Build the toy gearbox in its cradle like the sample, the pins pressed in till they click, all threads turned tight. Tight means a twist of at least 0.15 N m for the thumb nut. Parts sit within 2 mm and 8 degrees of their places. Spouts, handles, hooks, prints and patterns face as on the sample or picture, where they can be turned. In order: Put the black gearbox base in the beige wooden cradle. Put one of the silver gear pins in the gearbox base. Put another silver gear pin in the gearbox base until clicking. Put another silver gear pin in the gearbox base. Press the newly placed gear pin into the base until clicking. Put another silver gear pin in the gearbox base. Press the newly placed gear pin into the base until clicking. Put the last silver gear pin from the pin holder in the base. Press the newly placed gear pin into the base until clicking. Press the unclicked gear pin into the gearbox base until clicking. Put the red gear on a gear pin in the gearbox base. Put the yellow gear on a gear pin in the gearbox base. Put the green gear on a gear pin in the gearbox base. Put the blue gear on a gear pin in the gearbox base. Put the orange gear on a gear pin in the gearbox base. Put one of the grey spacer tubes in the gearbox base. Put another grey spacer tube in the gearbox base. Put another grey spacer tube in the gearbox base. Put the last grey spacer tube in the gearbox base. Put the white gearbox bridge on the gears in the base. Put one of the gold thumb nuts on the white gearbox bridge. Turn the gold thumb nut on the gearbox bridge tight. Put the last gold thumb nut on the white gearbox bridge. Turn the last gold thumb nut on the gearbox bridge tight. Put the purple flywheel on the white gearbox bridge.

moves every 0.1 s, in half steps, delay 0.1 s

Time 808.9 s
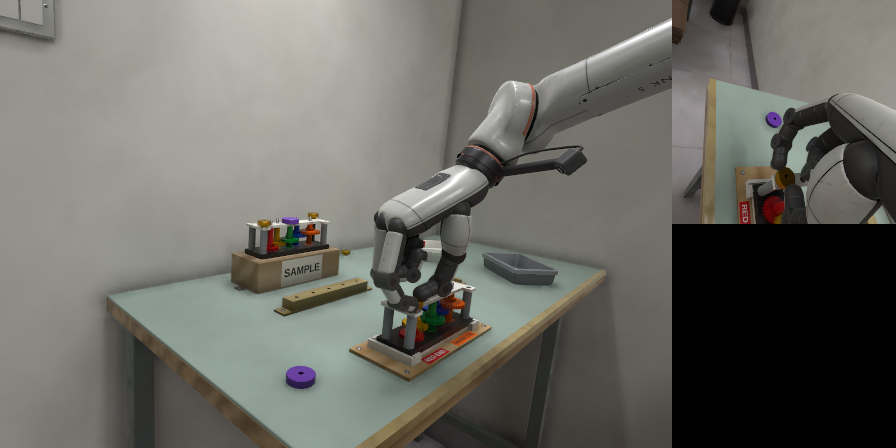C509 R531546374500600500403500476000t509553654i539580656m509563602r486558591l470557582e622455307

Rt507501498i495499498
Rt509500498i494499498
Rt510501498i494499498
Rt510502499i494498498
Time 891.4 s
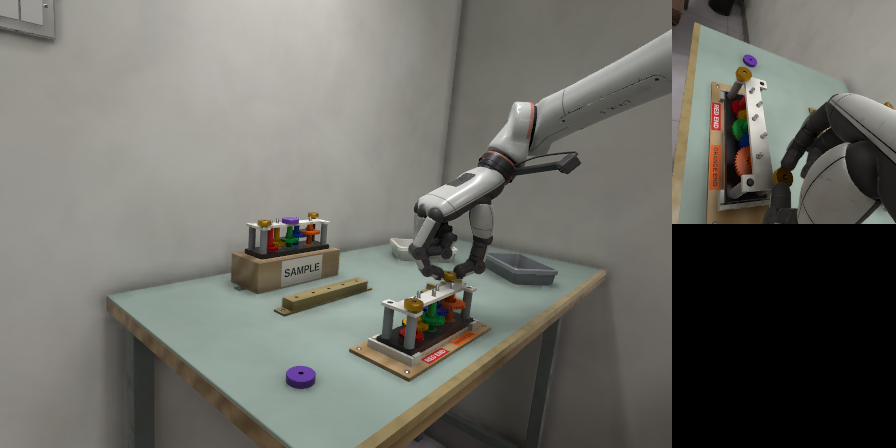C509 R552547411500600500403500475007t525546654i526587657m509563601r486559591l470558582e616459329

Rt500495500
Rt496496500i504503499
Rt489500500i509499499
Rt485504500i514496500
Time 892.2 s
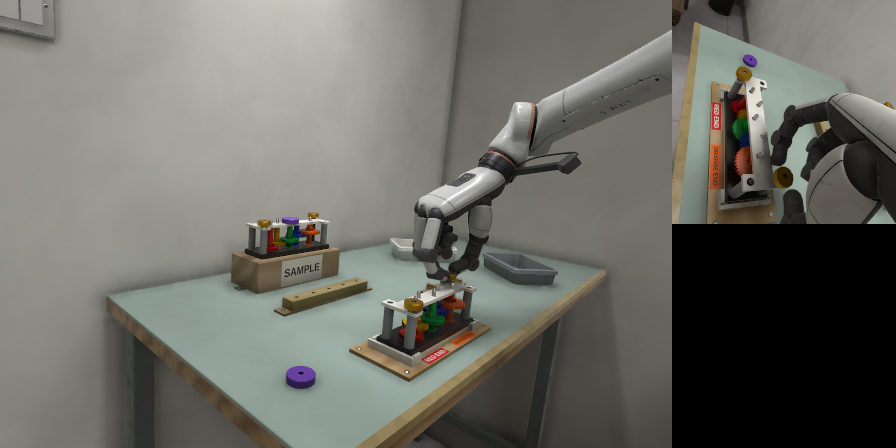C509 R552547411500600500403500475004t509547654i541584656m509563601r486559591l470558582e616459329

Rt505505499i496495498
Rt505503499
Rt505502499i496497499
Rt506501499i495498499
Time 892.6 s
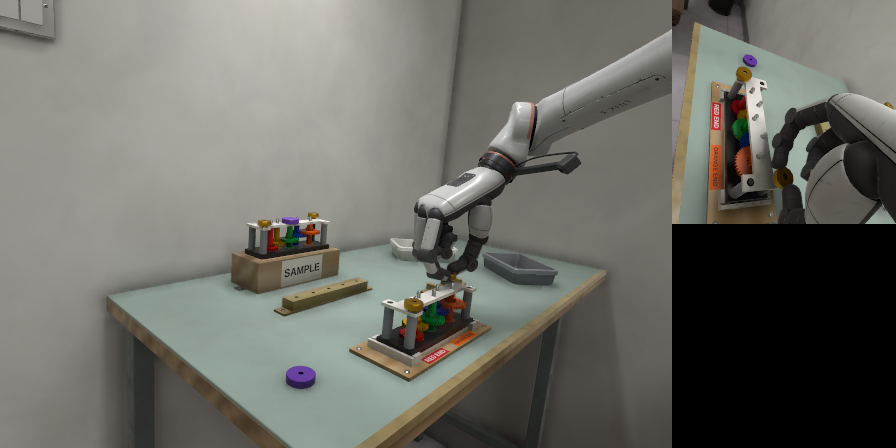C509 R552547411500600500403500475000t512551654i538582656m509563601r486559591l470558582e616459329

Rt508501499i494498498
Rt509501499i494498498
Rt509502498i493497497
Rt509503498i494496498
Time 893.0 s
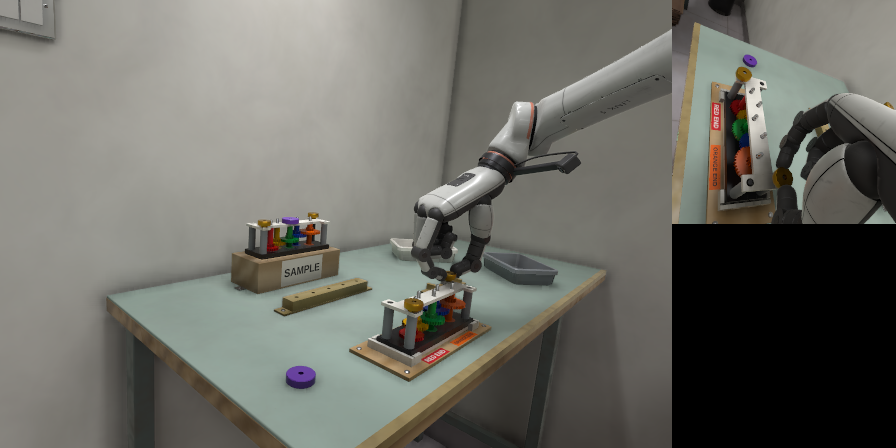C509 R552547411500600500403500475006t518547655i531586657m509563601r486559591l470558582e616459329

Rt508504498
Rt505499500i498500500
Rt503497500i499502500
Rt502496499i499504499
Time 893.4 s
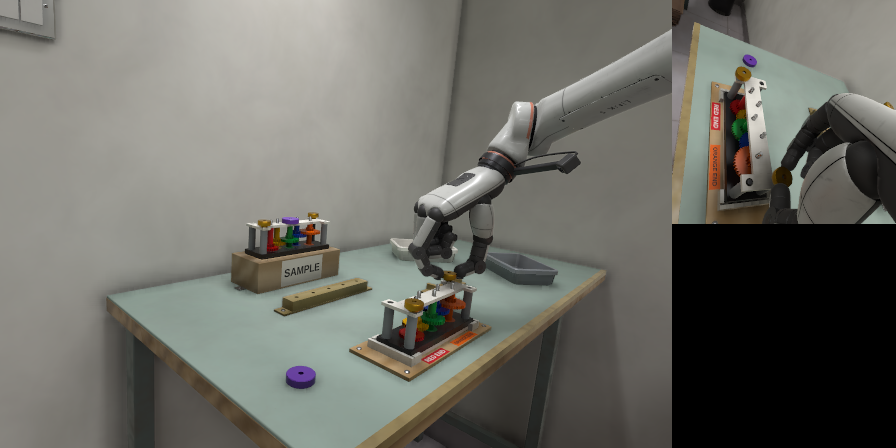C509 R552547411500600500403500475009t526545654i525588657m509563601r486559591l470558582e616459329

Rt498496500i501503499
Rt491499500i507501500
Rt486503500i513497500
Rt485506500i514494500
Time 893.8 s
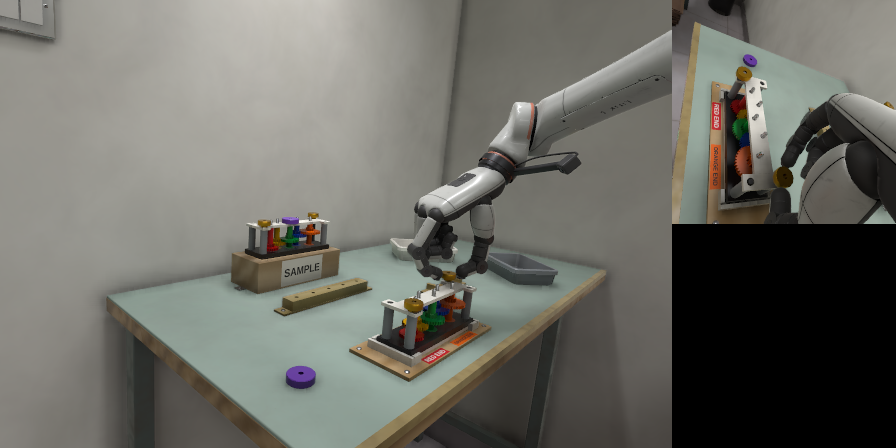C509 R552547411500600500403500475014t521541654i530591657m509563601r486559591l470558582e616459329

Rt491506500i509494500
Rt498506499i502494499
Rt503507499i497493498
Rt504507499i495493498
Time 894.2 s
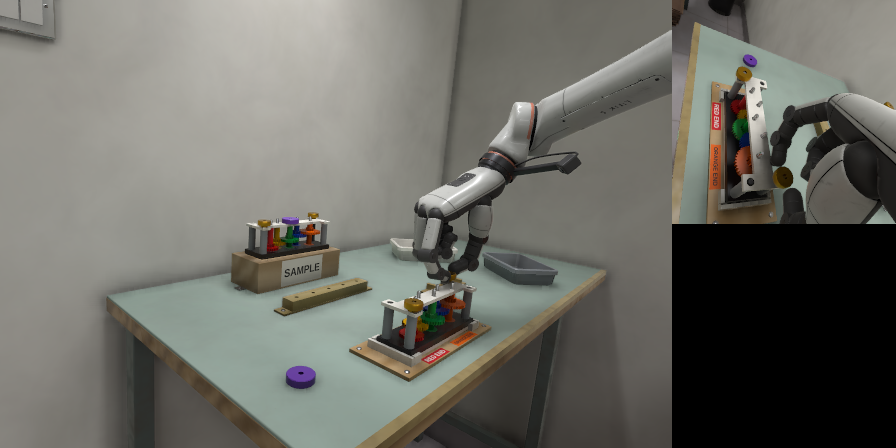C509 R552547411500600500403500475002t510549654i540583656m509563601r486559591l470558582e616459329

Rt504504500i496495499
Rt505502499i496497498
Rt506501499i495497498
Rt507501499i494498498
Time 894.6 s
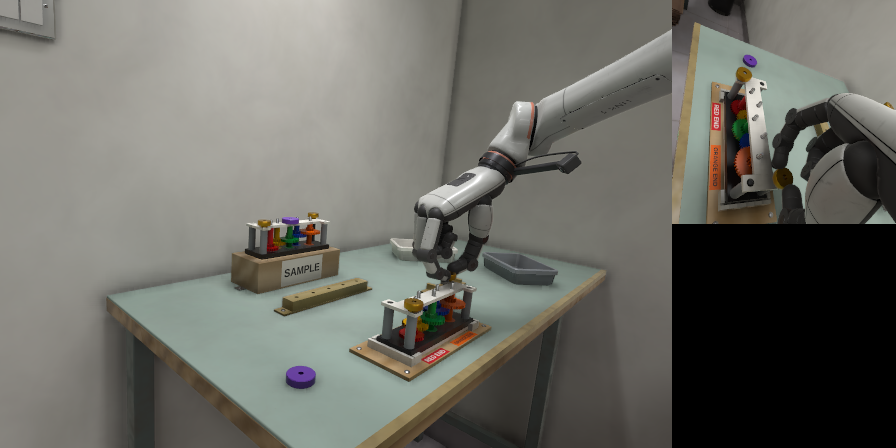C509 R552547411500600500403500475001t512551654i537582657m509563601r486559591l470558582e616459329

Rt509501499i494498498
Rt510502498i494497497
Rt510503498i494496497
Rt508504498i495495498
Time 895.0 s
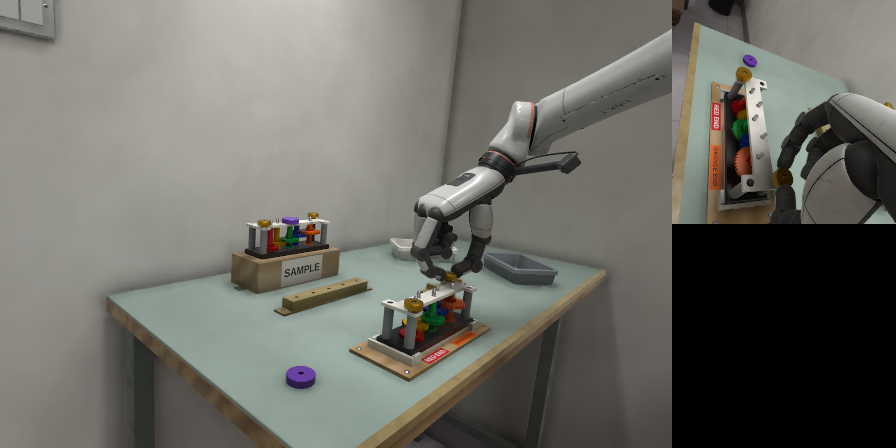C509 R552547411500600500403500475006t520547654i530586657m509563601r486559591l470558582e616459329

Rt506504498
Rt503498500i499501500
Rt501495500i499504499
hold
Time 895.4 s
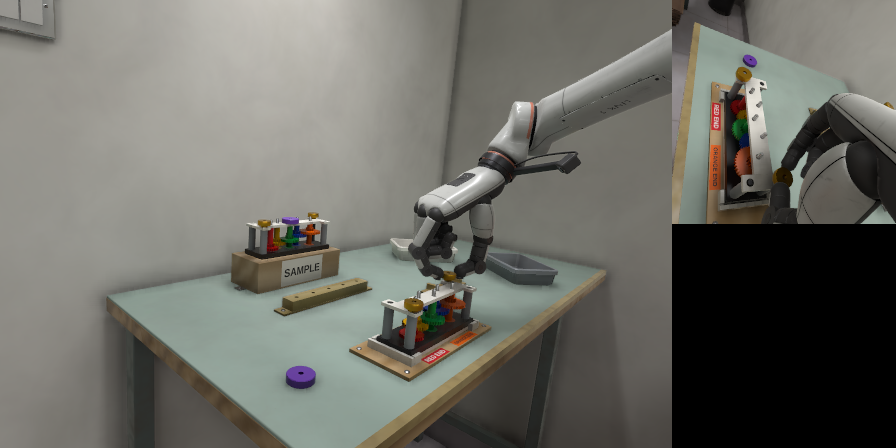C509 R552547411500600500403500475009t526545654i525588657m509563601r486559591l470558582e616459329

Rt494497500i504502499
Rt488501500i511499500
Rt485505500i515495500
Rt488506500i511493500
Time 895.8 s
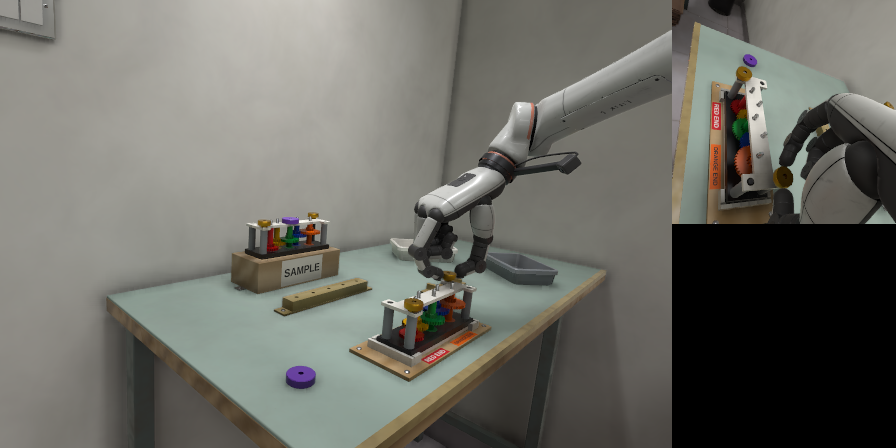C509 R552547411500600500403500475013t517542654i533590656m509563601r486559591l470558582e616459329

Rt495506500i504494500
Rt501507500i498494499
Rt505507499i496493498
Rt505505499
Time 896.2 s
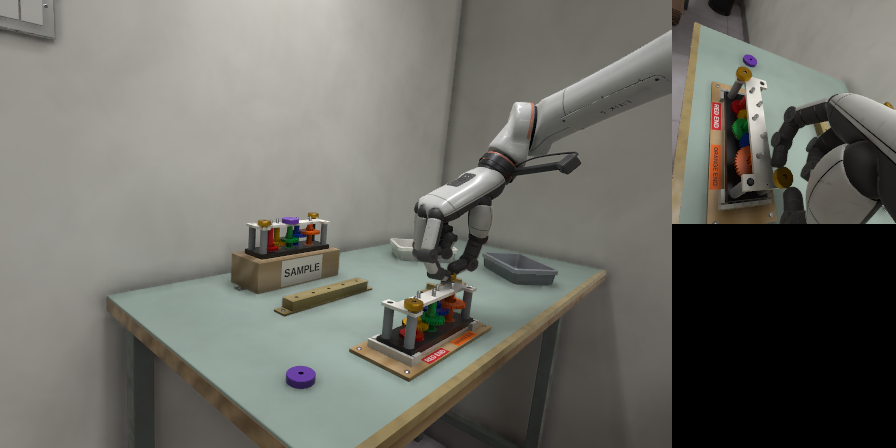C509 R552547411500600500403500475001t510550654i539582656m509563601r486559591l470558582e616459329

Ri497496498
Rt505502499i496497498
Rt506501499i494498498
Rt508500499i493498498
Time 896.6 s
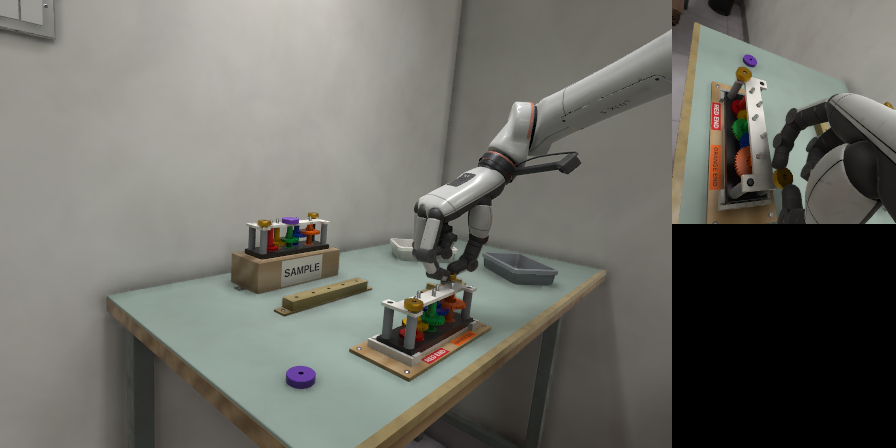C509 R552547411500600500403500475001t513550654i537582657m509563601r486559591l470558582e616459329

Rt509501498i493498498
Rt510502498i494497498
Rt509503498i495496498
Rt507504499
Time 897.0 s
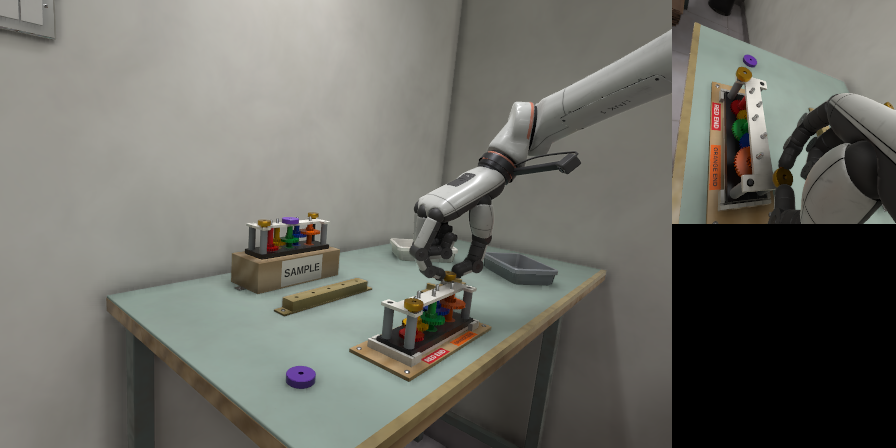C509 R552547411500600500403500475007t521546654i528586657m509563601r486559591l470558582e616459329

Rt504499500i498500499
Rt502496500i499503499
Rt501495500i499504500
Rt497496500i502503500
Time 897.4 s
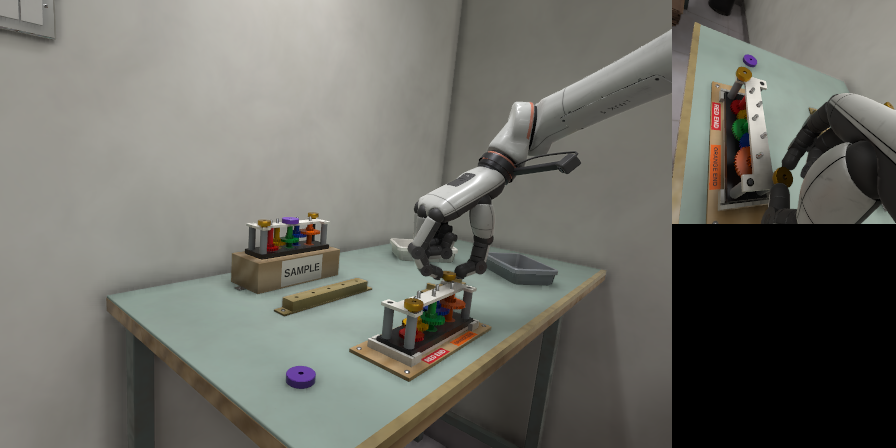C509 R552547411500600500403501475011t526544654i525589656m509563601r486559591l470558582e616459329

Rt490499500i508500500
Rt485503500i513496500
Rt486506500i514494500
Rt492507500i507494500
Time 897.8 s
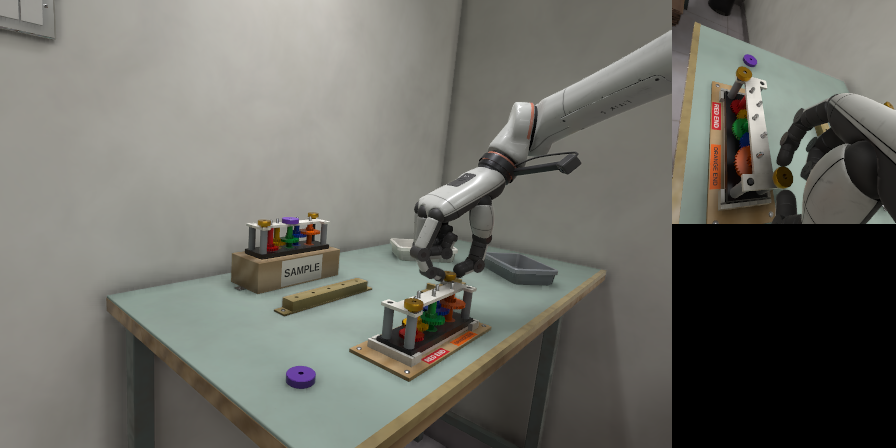C509 R552547411500600500403500475011t514543654i536588657m509563601r486559591l470558582e616459329

Rt499507500i500494499
Rt504507499i496493498
Rt505507499i496494498
Rt505503499
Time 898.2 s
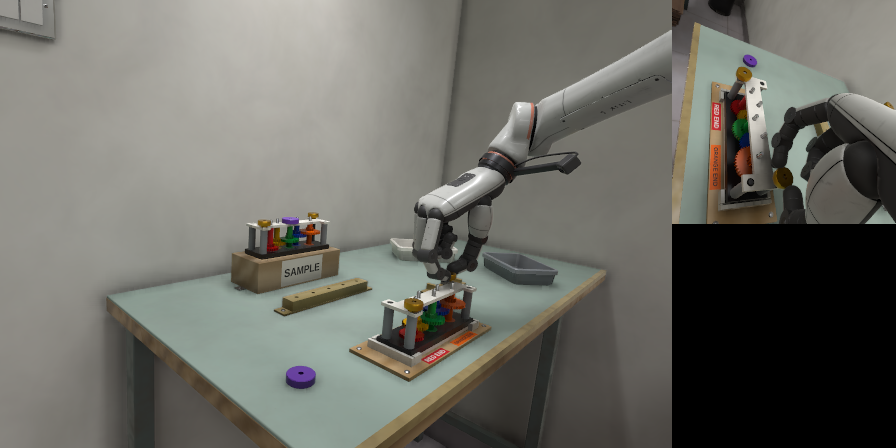C509 R552547411500600500403500475000t511551654i539582656m509563601r486559591l470558582e616459329

Rt505502499i497497498
Rt506501499i495497498
Rt507501499i494498498
Rt509501499i493498498
Rt509502498i493497497
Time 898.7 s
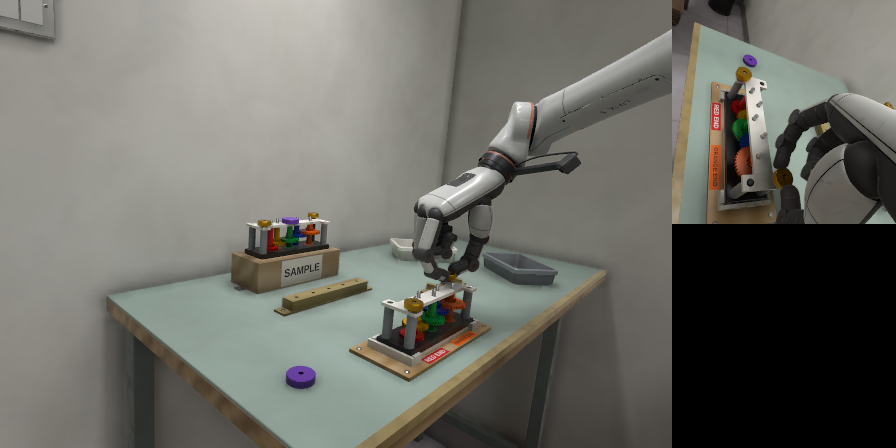C509 R552547411500600500403500475002t514550654i536583657m509563601r486559591l470558582e616459329

Rt510503498i494496498
Rt508504498
Rt507504498
Rt503498500i499502500
